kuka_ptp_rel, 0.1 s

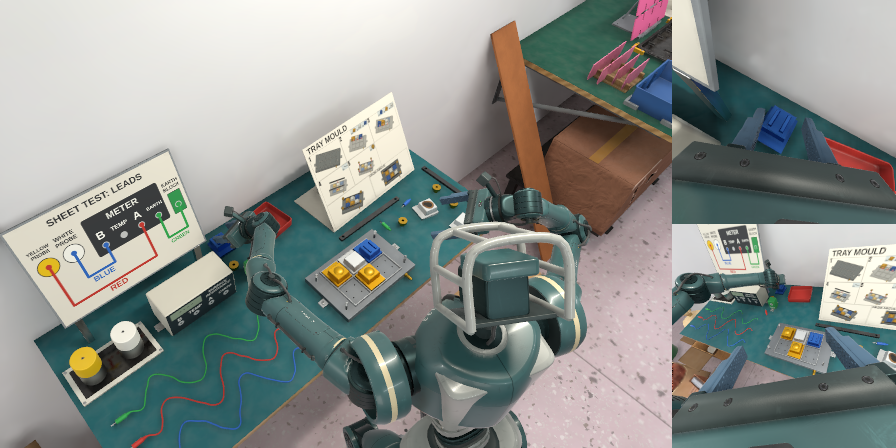R joints 73 48 -27 139 -91 84 34, 356 -96 372, 52 66 -54, 78 -63 -1, 110. L joints 88 29 -114 51 -130 55 88, 726 393 78, 58 51 -63, 66 -75 0, 53. Torso joints 400. Base. Camera -323 498 1362, 58 -26 -77, -37 -93 4

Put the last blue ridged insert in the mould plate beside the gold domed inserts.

L: PTP_REL {A1 -1.12, A2 -0.96, A3 0.24, A4 -2.89, A5 0.46, A6 -1.46, A7 -1.10}
L: GRIP(63.7)
